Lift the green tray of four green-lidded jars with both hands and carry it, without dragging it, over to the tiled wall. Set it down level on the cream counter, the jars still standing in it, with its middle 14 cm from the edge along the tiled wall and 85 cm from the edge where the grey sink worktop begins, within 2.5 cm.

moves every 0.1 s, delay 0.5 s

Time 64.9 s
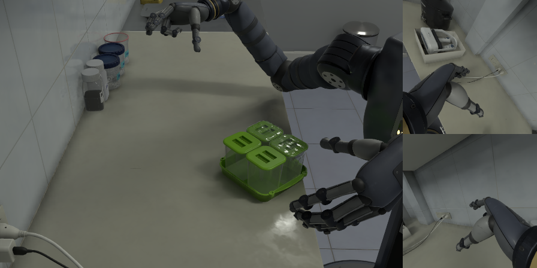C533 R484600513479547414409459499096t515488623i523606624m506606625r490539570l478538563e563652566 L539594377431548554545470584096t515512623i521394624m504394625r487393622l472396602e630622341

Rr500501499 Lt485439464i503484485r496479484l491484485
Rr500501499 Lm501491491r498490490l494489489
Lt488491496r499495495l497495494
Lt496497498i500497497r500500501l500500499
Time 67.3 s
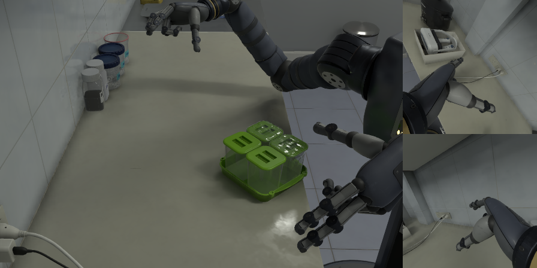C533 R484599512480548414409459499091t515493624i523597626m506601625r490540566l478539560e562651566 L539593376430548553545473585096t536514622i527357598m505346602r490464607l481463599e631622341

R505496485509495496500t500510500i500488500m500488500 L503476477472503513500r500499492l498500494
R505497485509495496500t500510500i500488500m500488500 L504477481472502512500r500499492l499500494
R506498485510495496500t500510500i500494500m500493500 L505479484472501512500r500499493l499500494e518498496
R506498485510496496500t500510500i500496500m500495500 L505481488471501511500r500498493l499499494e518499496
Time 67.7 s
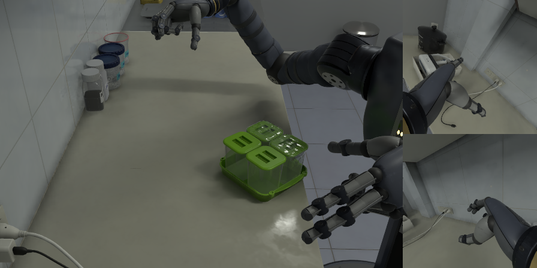C533 R486598507487558420407464489063t515506625i524583626m506585625r490540566l478539560e557643569 L539582363424550541552510585096t520513623i527357598m505346602r492477589l479474586e638621338

R505498484509496496500t500501500i500497500m500498500 L506482491471501510500r500497493l499499494
R505499484509495496500t501516496i499490497m500490497r500500498l501500498 L506484494471500510500r500497493l500498494
R505500484509495496500t500505500i500499500m500498500r500500499l501500499 L506487498471499510500r500497494l500498494
R506501484509495496500t501515496i499495498m500495498r500500499l500500499 L507489501471499509500r499496494l500497494
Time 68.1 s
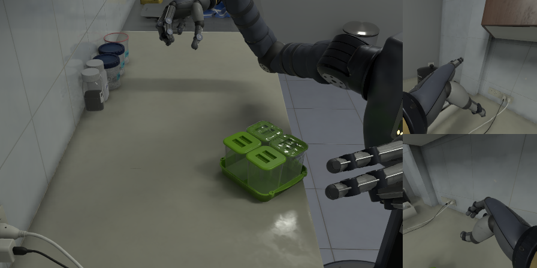C533 R489597501497569428407472478037t515517625i524568626m506570625r490540566l478539560e550634569 L540571353416548523549553569096t520513623i527357598m505346602r492476579l477475576e646620336

R506501484509495496500t502523492i499491497m500490496r500500497l500500498 L507490503471499509500r499496494l500497495
R505502484509496496500t499496501i500504501m500503501r500500501l500500501 L507492506471499509500r499496495l500496495
R505503484510496496500 L507494510471499509500r500495495l500496495
R505504485510495496500r500500502 L507496512471498509500r500495495l500496495
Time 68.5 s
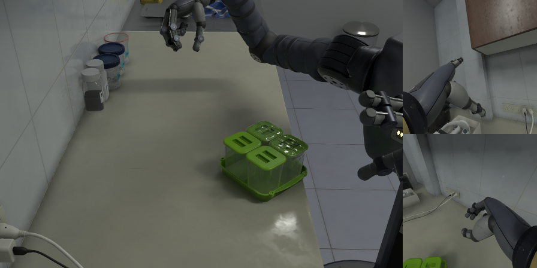C533 R492597494506579439407482468018t515529623i523561624m506563624r490540565l479539559e543626568 L542564348409541503539584537096t520513623i527357598m505346602r492472570l476474568e652620335

R506504485509495496500 L507498514471498509500l500495496
R506505484509495496500 L507501517471498509500l500496497
R506505484509495496500 L507503520471497509500l501497498
R505506484509496496500 L506505522471497509500
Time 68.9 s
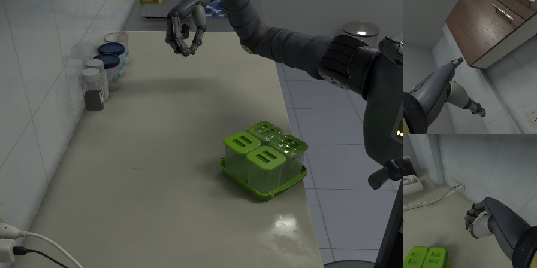C533 R494597488514585450408491461000t516544620i523557623m506557622r490540564l479539558e538621566 L545559349405528488528596501096t520513623i527357598m505346602r491467563l475470561e656620335

R505507484509496496500 L506507523471497509500
R506508484510495496500 L506510525471498510500
R506508484510495496500 L506513527472498510500
R506509483509496496500 L506515530472498510500
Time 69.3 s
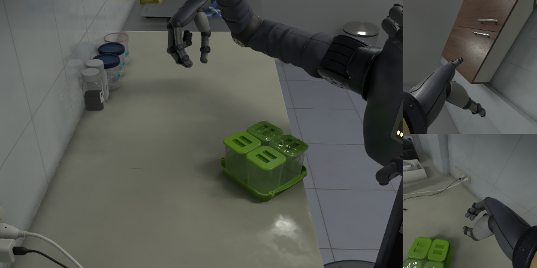C533 R497600481523591466412505453023t515528624i523566626m506566625r490540566l479539560e529612561 L548558356403503475515587454096t520513623i527357598m505346602r490462559l475464555e661623335

R506510483509496496500 L506518531471498510500
R506510484509495496500e491483487 L506521533471498510500
R505511485509495496500 L505523534472498511500
R505511485509495497500 L505526535472499511500
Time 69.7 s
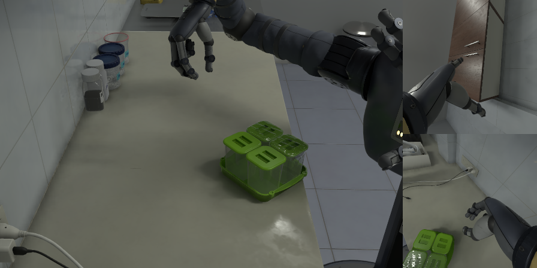C533 R500603476530593479416516449023t515527624i523566626m506566625r490540566l479539560e525606557 L551560365405481474508564424096t520513623i527357598m505346602r490462559l476463554e662626336

R506513484509495496500 L505529536472499511500
R506513483509496496500e492482483 L504531537472499512500
R506514484509496496500 L504534539472500512500
R506513485509496496500 L504536539472501511500
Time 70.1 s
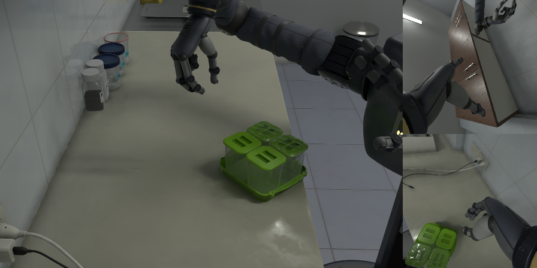C533 R503607469537593495421529446023t515527624i523566626m506566625r490540566l479539560e520599550 L553567380411457485504526404096t520513623i527357598m505346602r490462559l476463554e662630337

R506515485509495496500e493483480 L503538538472501511500
R505515485508495497500e494484480 L503539537473501511500
R506515485508496497500e495484479 L503540535474502511500
R505514486508497497500e496484479 L502539532477502509500
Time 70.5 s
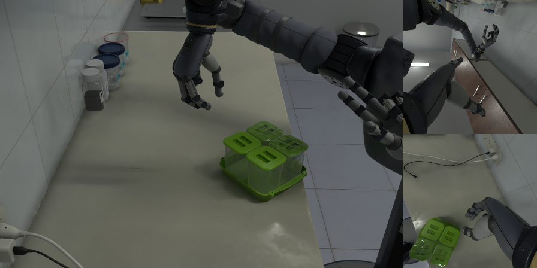C533 R506613462542590513427542446023t515527624i523566626m506566625r490540566l479539560e515590541 L556581399422438509506479403096t520513623i527357598m505346602r490462559l476463554e661636338

R504512488506497497500e497486481 L501535528480502508500
R504510492505497498500 L501527521485502506500
R502506495503498499500 L501517514490501504500
R501503497 L500509507494501501500
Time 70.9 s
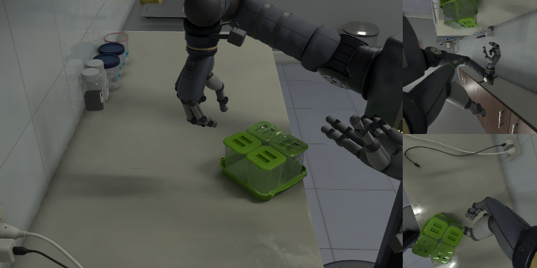C533 R508620456546584528434554447023t515527624i523566626m506566625r490540566l479539560e512583532 L558598417434435536513442419096t520513623i527357598m505346602r490462559l476463554e657636339

R501501499500500500500
L500500500500500500500
hold
hold
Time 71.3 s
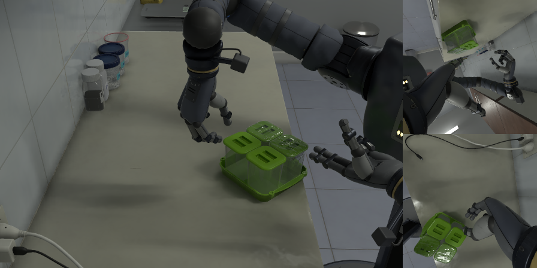C533 R510624452547580538438561450023t515527624i523566626m506566625r490540566l479539560e511579526 L559611428442439554518426436096t520513623i527357598m505346602r490462559l476463554e654634338

R500502500 L500502500
R500508500e500508500 L500508500e500509500
R500516500e500517499 L500515500e500517500
R500522500e500522500 L500522500e501522500
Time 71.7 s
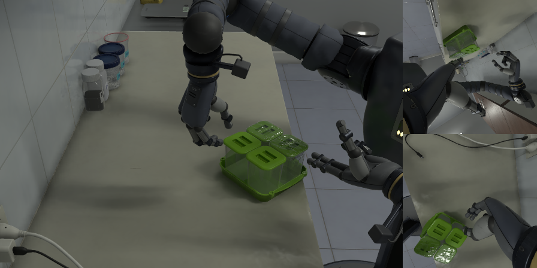C533 R510625451548579539439561450023t515527624i523566626m506566625r490540566l479539560e511579524 L559613430443441558519423440096t520513623i527357598m505346602r490462559l476463554e652632338

R500526500e499523500 L500526500e502526502
R500524500e499521500 L500524500e502524501
R500519500e500519500 L500519500e500520500
R500517500e500519500 L500518500e500518499
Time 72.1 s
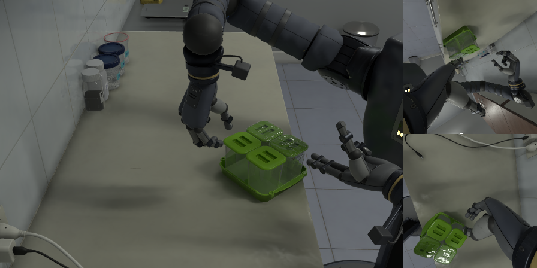C533 R510628451547579539439561450023t515527624i523566626m506566625r490540566l479539560e511583525 L559616430443441557519423439096t520513623i527357598m505346602r490462559l476463554e653637338

R500517500e500518499 L500518500e500518499
R500518500e500518499 L500518500e500518500
R500518500e500518500 L500518500e500518500
R500518500e500518500 L501518500e500518500
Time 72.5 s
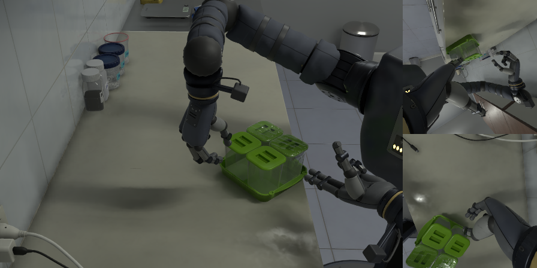C533 R510638451548579539439561450023t515527624i523566626m506566625r490540566l479539560e510592525 L559626430443441557519423439096t520513623i527357598m505346602r490462559l476463554e653647339

R500514500e501518499 L501514500e499515498
R501507500e501512499 L500507500e498507498
Le499501499
hold
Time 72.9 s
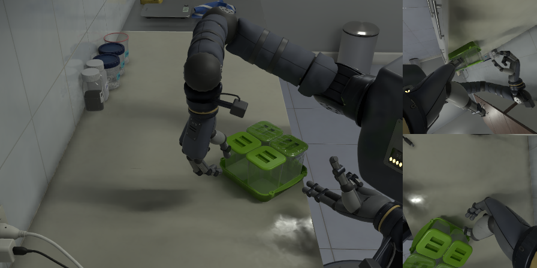C533 R510646451548579539439561450023t515527624i523566626m506566625r490540566l479539560e510600525 L559634430443441557519423439096t520513623i527357598m505346602r490462559l476463554e653655339

hold
hold
R505504504499500501500 L499505502
R511507508497500504500 L498509506
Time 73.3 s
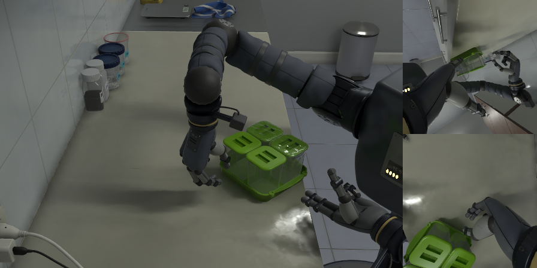C533 R510651451548579539439561450023t515527624i523566626m506566625r490540566l479539560e511605525 L559639430443441557519423439096t520513623i527357598m505346602r490462559l476463554e653659338

R516512513495500506500 L496512512
R519516516494499507500 L493514516
R517518514494499507500 L491510516500499500500
R513518510495500505500 L491505515
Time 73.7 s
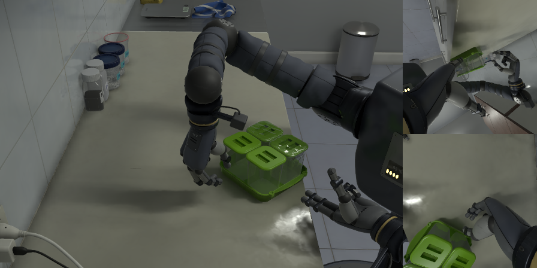C533 R511651451547579538439561450023t515527624i523566626m506566625r490540566l479539560e511605526 L559639430443441557519423439096t520513623i527357598m505346602r490462559l476463554e652659338

R509516507498500503500 L492502512
R506512505 L493501509
R504509503 L496500505
R503506501 L498499503
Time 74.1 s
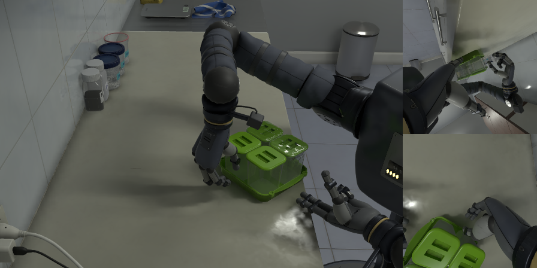C533 R517657457539586532434551445023t515527624i523566626m506566625r490540566l479539560e513612536 L556645435443441557519423439096t520513623i527357598m505346602r490462559l476463554e646659339

Rt501500500
L500500501
R500500500
hold
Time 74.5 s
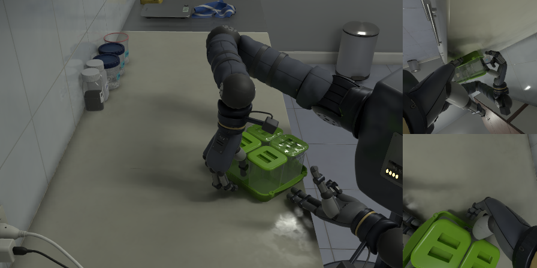C533 R521664459536588530432547444023t515528624i523566626m506566625r490540566l479539560e514615540 L553646440443441557520423439096t520513623i527357598m505346602r490462559l476463554e639655339

Rt500504500i500495500m500496500
R501501501499500501500t500505500i500494500m500495500
R501501501498500502500i500494500m500495500 L500499500
R502501501498500502500t500504500i500494500m500495500 L500498500
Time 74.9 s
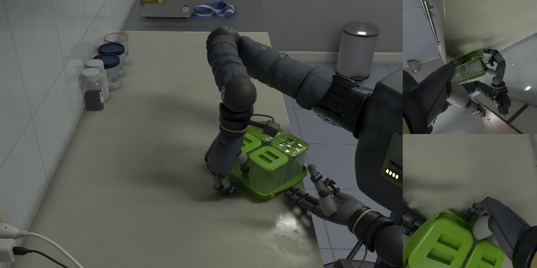C533 R521665460536588530432547444023t515528624i523566626m506566625r490540566l479539560e514615540 L552645441443441557520423439096t520513623i527357598m505346602r490462559l476463554e638654339

R502502501498500502500t500504500i500494500m500495500 L500498500
R501502502498500503500t500504500i500493500m500495500 L500498500
R501502502498500503500t499504500i500493499m500495500 L500497500
R502502501498500502500t499505500i500498499m500495500 L500496501
R502502501498500502500t500505500m500495500 L500496501
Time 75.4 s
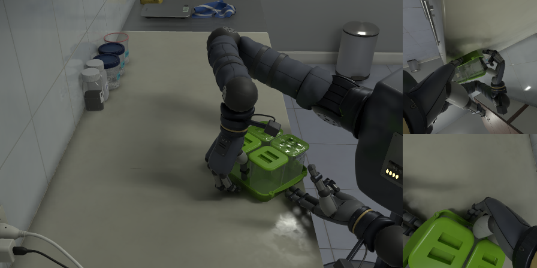C533 R522665460534590528431545443013t515532624i523560626m506561625r490540566l479539560e515616541 L552645441443441557520423439096t520513623i527357598m505346602r490462559l476463554e638653339

R501501501t503521492i497488496m499491495r500500499l500500499 L500496500
Rt506539477i494478490m499482488r500500497l501500497 L500495500
Rt510551461i492470483m498475481 L500495500m499501501
Rr500500497l501501497 L500496500
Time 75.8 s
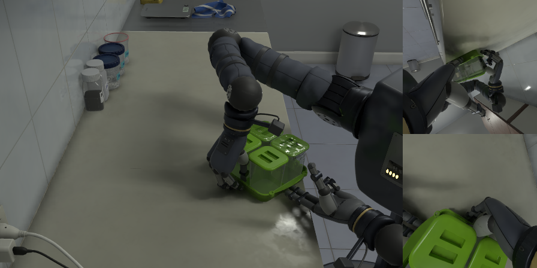C533 R522666460531592525429540442003t515536625i524553626m506555626r490540566l479539560e516618543 L552644441443441557520423439096t520513623i527357598m505346602r490462559l476463554e637651339

Rt510551461i490471483m498475483r500500497l501500497 L500497500
Rl500500498 L500498500500500500500
Rr500500497l500500498
hold
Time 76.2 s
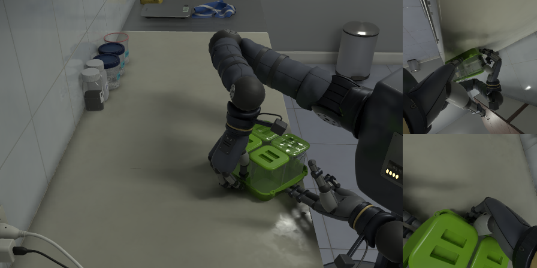C533 R522667460529593524429538441000t515539624i524551626m505552624r490540564l479539558e516619544 L552642441443441557519423440096t520513623i527357598m505345600r490462559l476463554e637649339

Rr500501497l500501498
R501499500500500501500
R501498500499500502500
R501495500498500502500r500501498l500501498 L500497500
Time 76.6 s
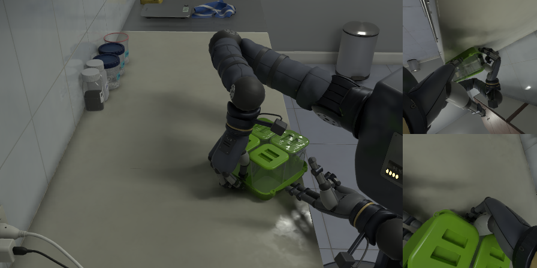C533 R522667461529593524429538441000t515539624i524551626m506551625r490540561l479539555e516619544 L552641441443441557519423440096t520513623i527357597m504345600r490462559l476463554e636648339

R500493500 L500494500
R500490500500500501500 L501491501
R500489500500500501500r499502499 L501490500
R500491500 L500492500
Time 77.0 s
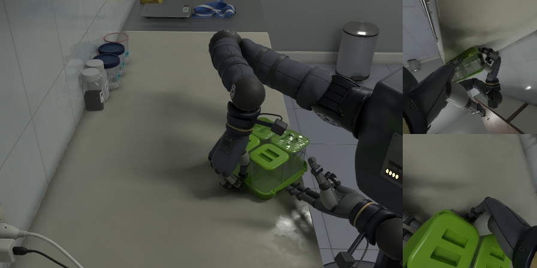C533 R522667461528593524428537441000t515539624i524550626m506551625r490541558l478540553e516619544 L552641441443441557519423440096t520513623i527357597m504345600r490462559l476463554e636648339

R500493500 L500494500
L500496500
hold
R501499500
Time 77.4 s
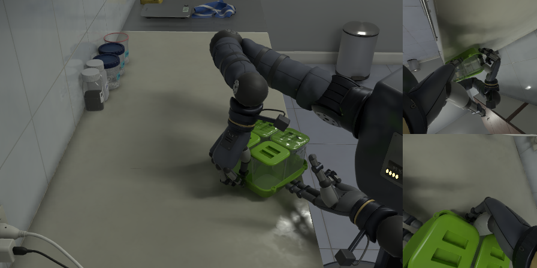C533 R522664460526594522428534440000t515539624i524550626m506551625r490541556l478541551e517619545 L552639441443441557519423440096t520513623i527357597m504345600r490462559l476463554e636645338

R501499500501500499500
hold
hold
R496497500 L497498500
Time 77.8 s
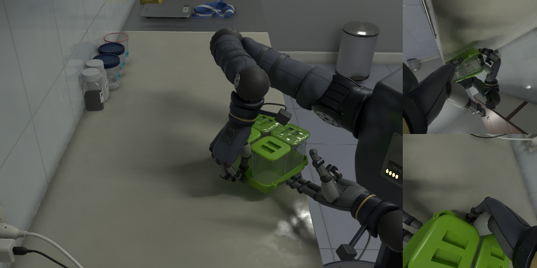C533 R522661460526594521427533440000t515539624i524550626m506551625r490543556l478541551e517618545 L552636441443441557519423440096t520513623i527357597m504345600r490462559l476463554e636642338

R491495500e498505500 L491495501500499500500
R480494501501499500500e499504502 L480492503500498500500
R469494502501498500500e500502502 L470491505500497500500
R460496501500497500500 L462494506500496500500
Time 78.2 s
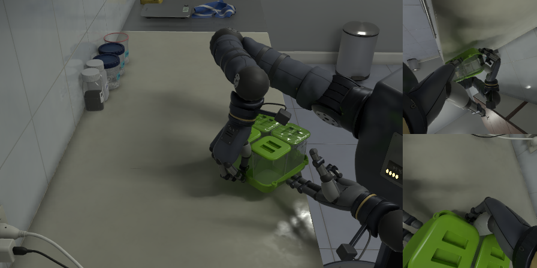C533 R522661460526594521427534440000t515539624i524550626m506551625r490543556l478541551e517618545 L552636441443441557519423440096t520513623i527357597m504345600r490462559l476463554e636642338

R455499502500496500500 L458498507500495500500
R452499503501496500500 L456500508500493500500
R452499504501496500500 L456500509500492500500
R452499505500495501500 L457500510500492500500
